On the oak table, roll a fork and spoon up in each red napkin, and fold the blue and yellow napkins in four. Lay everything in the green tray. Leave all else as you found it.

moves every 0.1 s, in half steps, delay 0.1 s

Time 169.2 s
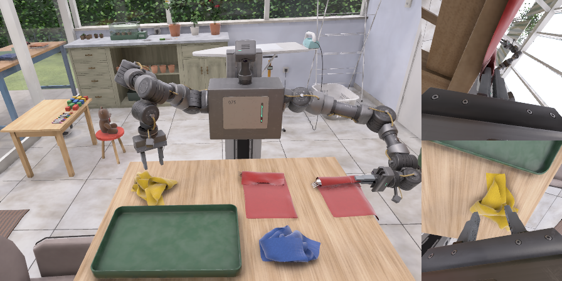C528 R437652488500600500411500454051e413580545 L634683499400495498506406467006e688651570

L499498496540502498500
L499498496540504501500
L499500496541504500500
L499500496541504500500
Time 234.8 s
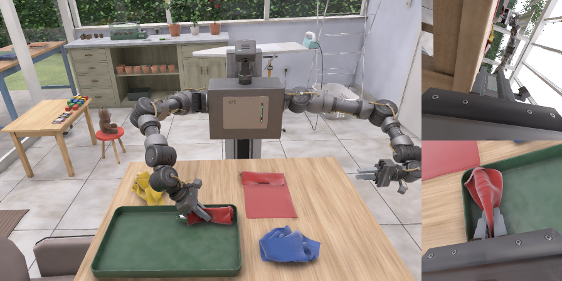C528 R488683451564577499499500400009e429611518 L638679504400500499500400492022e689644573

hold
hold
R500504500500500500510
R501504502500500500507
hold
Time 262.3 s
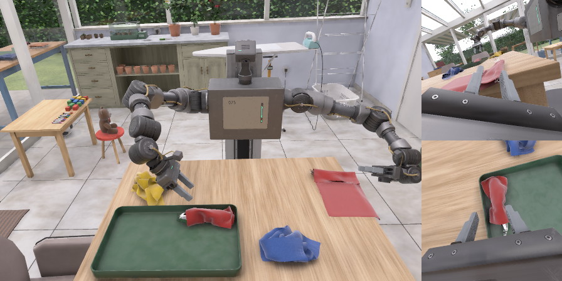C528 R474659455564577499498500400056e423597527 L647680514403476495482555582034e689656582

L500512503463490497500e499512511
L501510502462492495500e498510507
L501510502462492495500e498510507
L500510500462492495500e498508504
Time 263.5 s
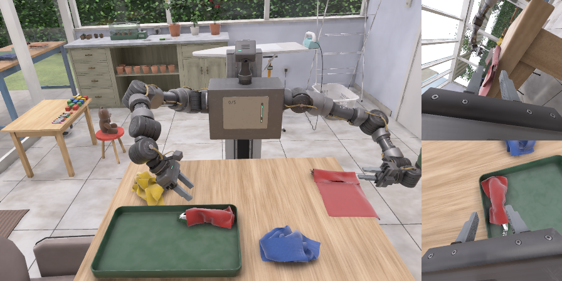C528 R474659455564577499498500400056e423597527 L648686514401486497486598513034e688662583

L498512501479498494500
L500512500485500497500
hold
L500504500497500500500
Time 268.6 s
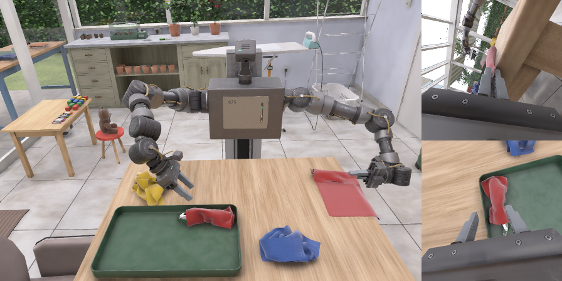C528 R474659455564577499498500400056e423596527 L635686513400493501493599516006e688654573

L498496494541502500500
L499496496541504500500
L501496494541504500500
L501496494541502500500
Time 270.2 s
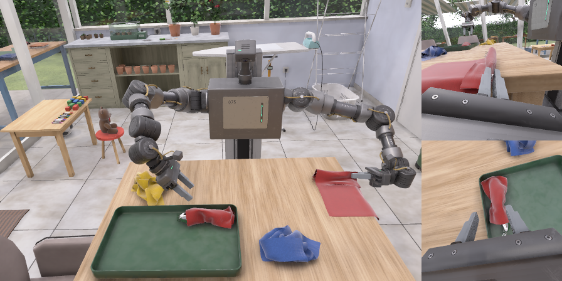C528 R474659455564577499498500400056e423596527 L635684509400493500498528596006e689651574

L499500493540504498500
L501500494541504497500
L501500494541502497500
L501500494540502498500
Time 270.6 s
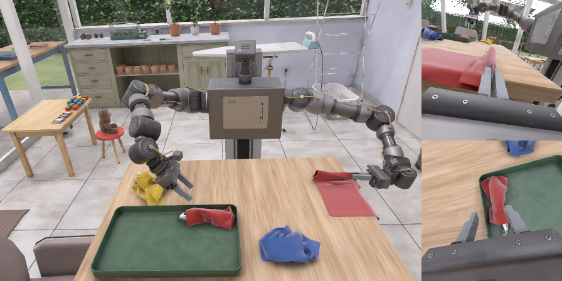C528 R474659455564577499498500400056e423596527 L635684507400493501501500600006e688651574

L499500493540502498500
L499500493540502498500
L499500493540502498500
L501500494540502498500
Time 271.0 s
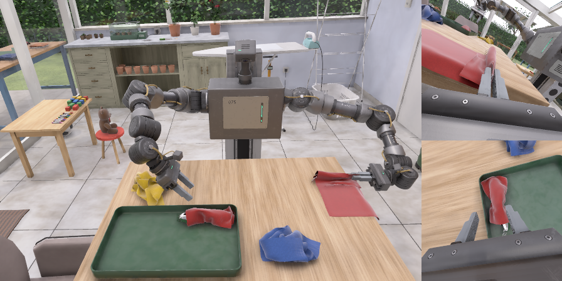C528 R474659455564577499498500400056e423596527 L634684506400493501502473596006e689651573

L501500494540502498500
L501500494541502497500
L499500493541502497500
L499500493541502497500
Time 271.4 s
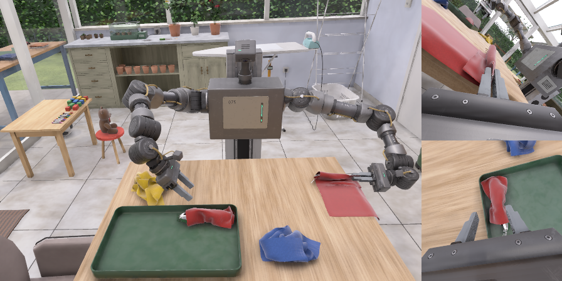C528 R474659455564577499498500400056e423596527 L635684505400494500504447585006e688650573

L501500494540502498500
L501500494539502497500
L501500494540502495500
L499500493541502497500
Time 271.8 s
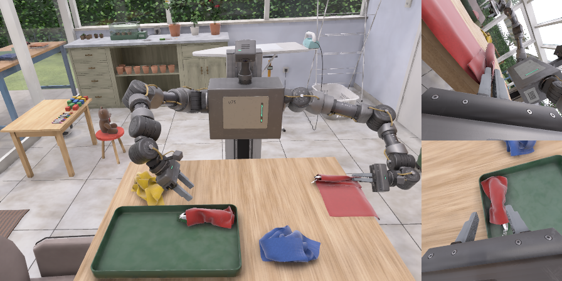C528 R474659455564577499498500400056e423596527 L635683504400494500505426567006e688650572

L499500496541502497500
L499500496540502498500
L499500496541502497500
L499500496541502497500
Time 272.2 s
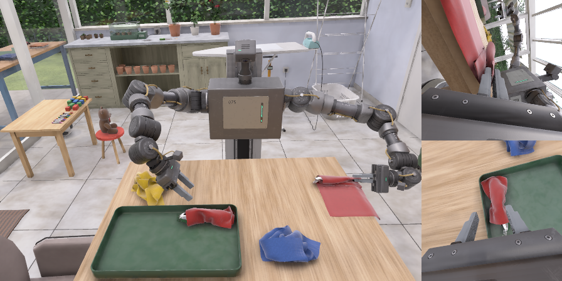C528 R474659455564577499498500400056e423596527 L635683502400495500505410544006e688650571

L499500496540502495500
L499500496539502497500
L499500496540502498500
L499500496541502497500
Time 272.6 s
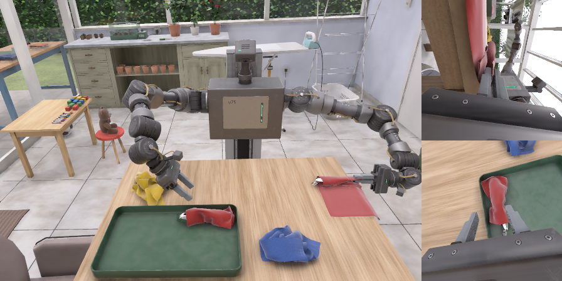C528 R474659455564577499498500400056e423596527 L635683501400496500504402517006e688649570

L499500496541502497500
L499500496540502498500
L499500496540502498500
L499500496540502498500
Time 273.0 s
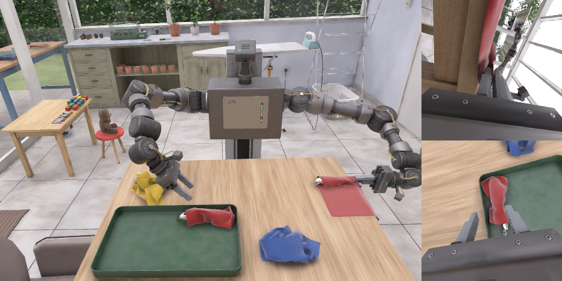C528 R474659455564577499498500400056e423596527 L635683500400495500505401489006e687650568

L499500496541504497500
L499500496540504495500
L499500496540504495500
L497500497541502497500
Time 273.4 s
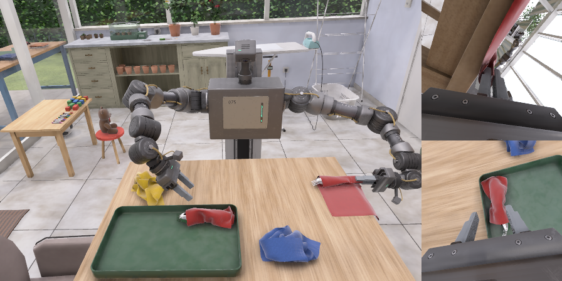C528 R474659455564577499498500400056e423596527 L635683499400495501504408462006e686650566

L497498497540502498500
L497500497538502499500
L499500496531502500500
L499500496524502501500
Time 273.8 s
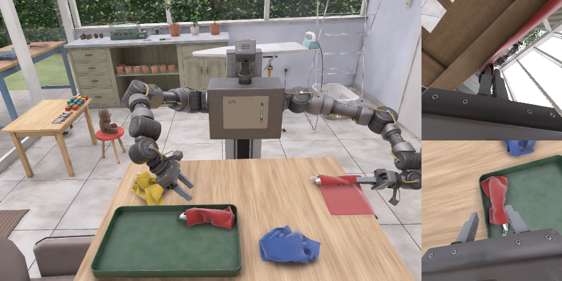C528 R474659455564577499498500400056e423596527 L635683498400496501503421438006e686649564

L499500498513500500500
hold
L498500501502500499500
hold
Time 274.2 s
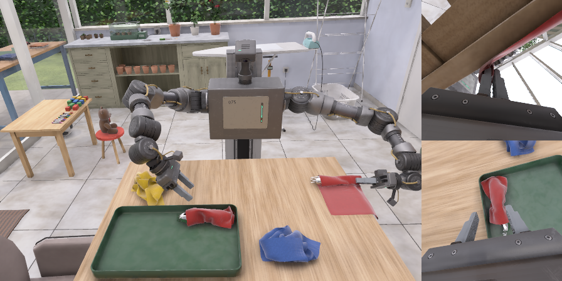C528 R474659455564577499498500400056e423596527 L634683498400496501503429430006e686649563

hold
hold
hold
R514498504 L500500500507500499500
R528498508 L499500498516502500500
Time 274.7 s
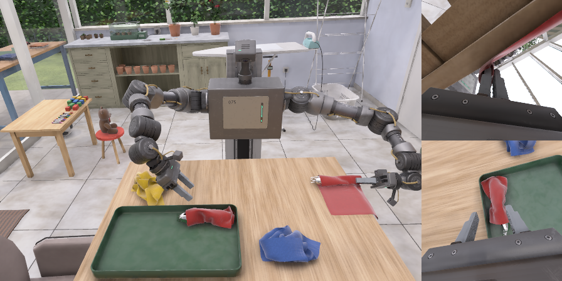C528 R474659455564577499498500400056e423596527 L634683498400496501502429429006e685649563

R544496513 L500498497528502500500
R555498517500500497500 L499498496536502499500
R565496519 L499500496540502498500
R568498519500500497500 L499500496540502501500
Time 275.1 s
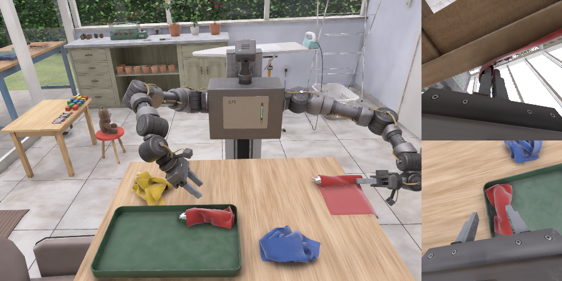C528 R484658458564577499498500400056e423596527 L635683497400496501502444417006e685649561

R571496519e510496497 L499500496541502500500e492498478
R571498519500500497503e512496495 L499500496541504500500
R569498521 L499498496540504498500
R569498521499500496500 L497498497538504499500
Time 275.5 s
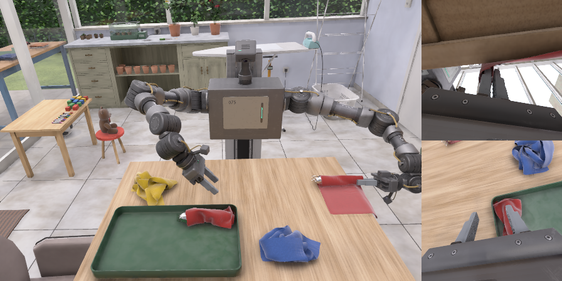C528 R497658462565576499498501400059e425596526 L635683496400495501500470405006e684649557

R569498521 L500500497538502499500
R569498521500500497500 L499500496540502501500
R570500522500500497500 L499500496541502500500
R570500522 L499498496540502498500
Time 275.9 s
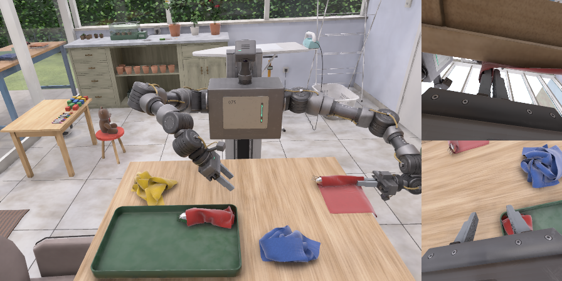C528 R511658466566575499498501400059e428596524 L635683495400495501499497400006e682648555

R569500521500500497500 L499498496540502498500
R570500522500498497503e533498486 L499498496540504498500
R569500521 L499500496541504500500
R570500522500500497500 L499500496540502498500
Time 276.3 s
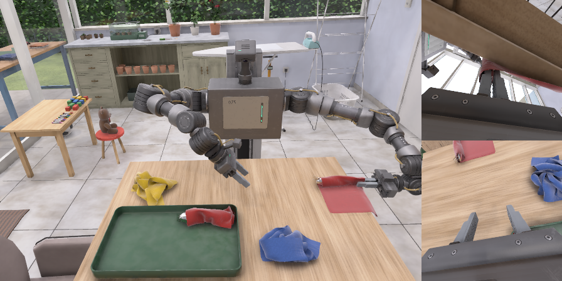C528 R525658471568574500499501400062e433597521 L635683494400495502497524403006e681647552

R568502522 L497500497540502498500
R568506522 L500498497538502499500
R568508522499500498500 L499498496541502500500
R568510522499500498503 L499500496540502498500
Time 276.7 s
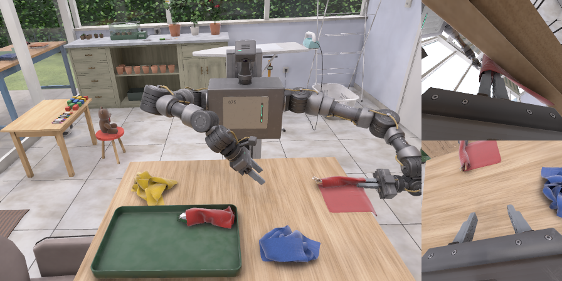C528 R539658475568573499498501400062e440598518 L635683494400495502496549413006e680646549

R568510522e541504487 L497500497540502498500
R568512522500500497504e548504486 L499498496540502498500
R568514522 L500498497540502498500
R568516522 L500498497540502498500
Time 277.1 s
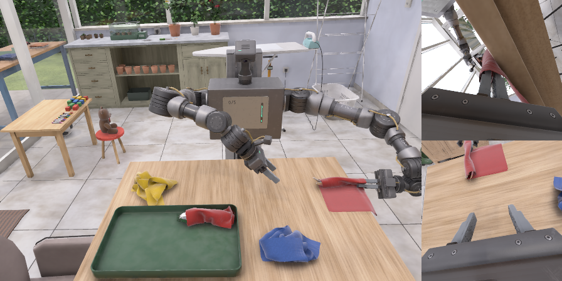C528 R552661480569572499498501400066e449599515 L635683493400496502496572430006e678645546

R568516522 L497500497540502498500
R568518522 L499498496541502500500
R568520522499500498503 L499498496540502498500e497498497
R568522522 L499498496540502498500
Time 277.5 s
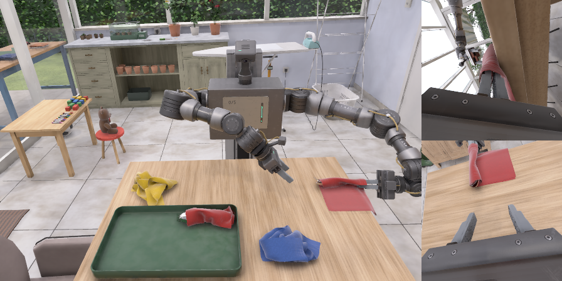C528 R565664484569572499498501400069e459601513 L635683492400497502496588453006e677643543

R569522524500500497500 L497500497540502498500
R566522523e557514494 L499500496540500498500e496500493
R558520520 L499498496540500498500
R549516519 L500498497538500499500e500502500
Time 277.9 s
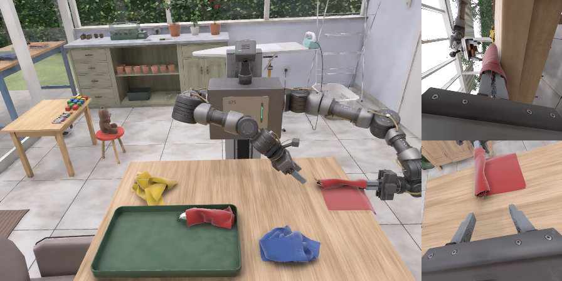C528 R579669489570571500498501400069e470605511 L634683491400498502497598479006e676643542

R537512513499500498500 L499498498531502500500
R526510510 L499500498523502499500
R514506504 L499498498514500499500
hold
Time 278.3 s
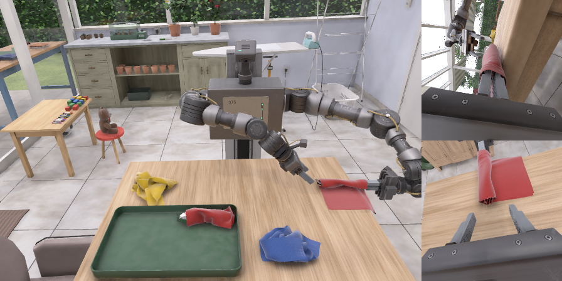C528 R586671491571571499499500400069e478606511 L634683490400498503498600499006e676643542

hold
R498498501 L498498501
hold
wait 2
R507502502
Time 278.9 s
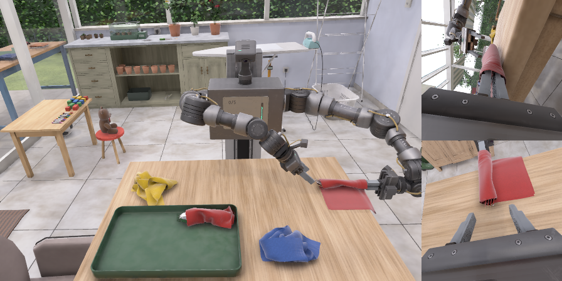C528 R586671491571571499498500400069e478607511 L634683490400498502498600500006e676643542

R515506503 L500500500
R525512502 L500502500
R530516501 L498504501500500503500
R532520504
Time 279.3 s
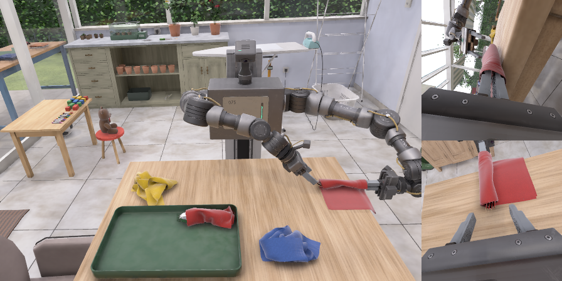C528 R590673492571571499499500400069e481608511 L635684490400498502498600500006e676643542

R535522505 L498502501
R535522505 L500502500
R534524503 L500504500
R531526503 L500504500
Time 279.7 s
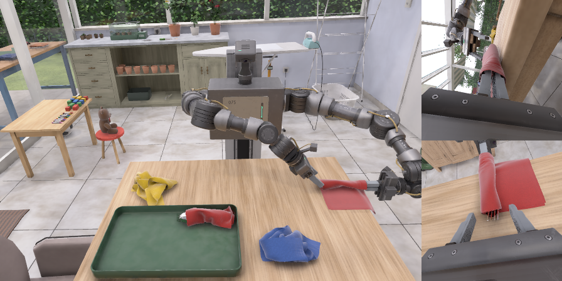C528 R597677493571571499499500400069e488612511 L634684491400498502498600500006e676643542

R529526504 L497504500
R527524501e531512506 L497502500500500503500
R523522502e528510505 L498502501
R517518502e517508504
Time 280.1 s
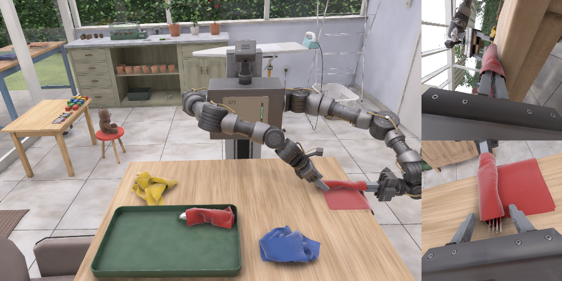C528 R602682493571571499499500400069e494616512 L634685490400497502497600500006e675644541

R510512502e511512501
R506506501
hold
hold
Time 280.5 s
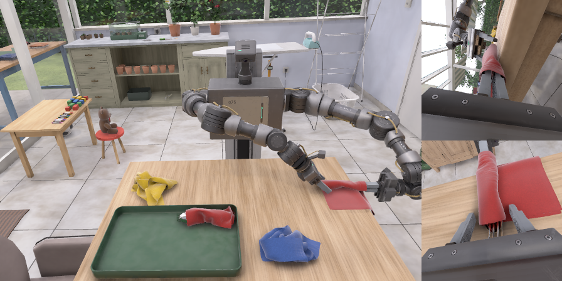C528 R604685493571571499498500400069e497617513 L634685491400497502497600500006e675644541

hold
hold
hold
R497498500
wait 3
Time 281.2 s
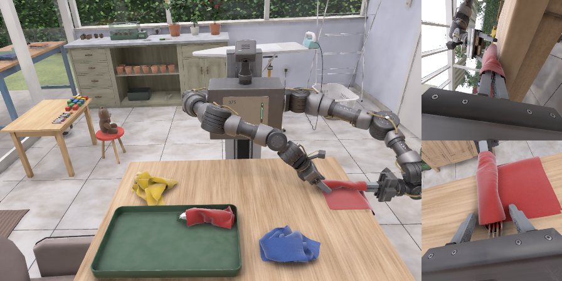C528 R604685493571571499498500400069e497617513 L634685491400497502497600500006e675644541

R498498501500500500497
R498498501500500500496
hold
R500500500500500500497
hold
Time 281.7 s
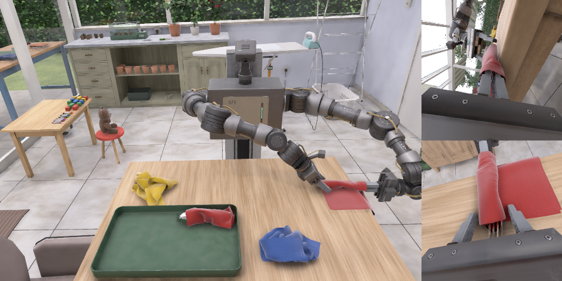C528 R604684493571571499498500400065e497617513 L634685491400497502497600500006e675644541

R498500501500500500497
R498500501
R498500501500500500497
hold
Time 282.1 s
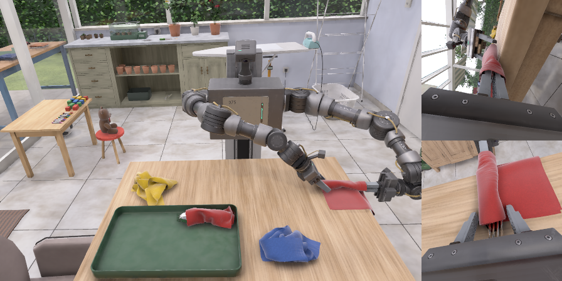C528 R604685493571571499498500400059e497617513 L634685491400497502497600500006e675644541

R500500500500500500497
hold
R500498500500500500497
hold
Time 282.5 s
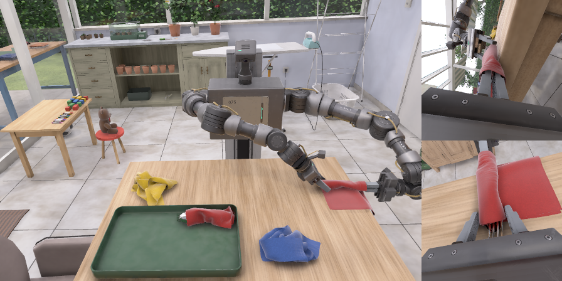C528 R604685493571571499498500400053e497617513 L634685491400497502497600500006e675644541

R498498501500500500497
hold
R500500500500500500497
R500500500
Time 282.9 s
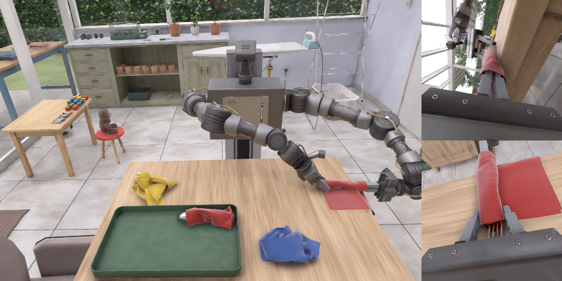C528 R604685493570571499498500400047e497617513 L634685491400497502497600500006e675644541

R500500500500500500497
hold
hold
R498500501500500500496
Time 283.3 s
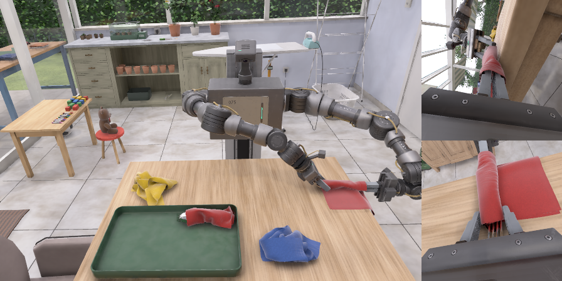C528 R604685493570571499498501400044e497617513 L634685491400497502497600500006e675644541

R498500501500500500508
hold
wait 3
L499500498500500500510
L499500498500500500506
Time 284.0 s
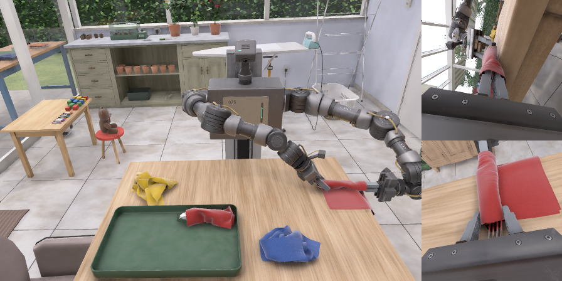C528 R604684493570571499498501400044e497617513 L634685491400497502497600500006e675644541

hold
L498498501
hold
hold
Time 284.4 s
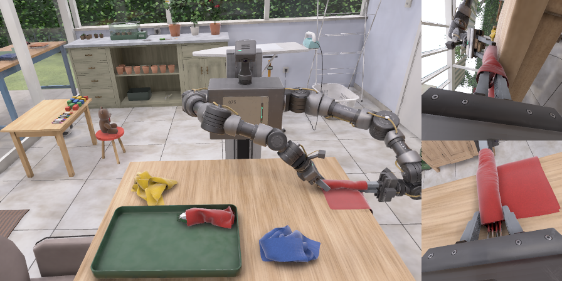C528 R604684493570571499498501400044e497617513 L634685490400497502497600500012e675644541

R500500500
L500500500
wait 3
L504500499
L510500500
L516500500
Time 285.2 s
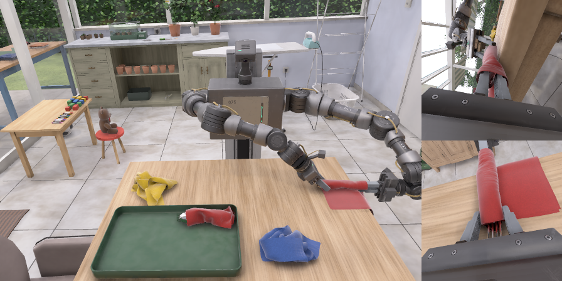C528 R604684493570571499498501400044e497617513 L635685490400497502497600499012e675644541

L521500501
L526500500e505498506
L526500500e506500508
L526500500e505500506
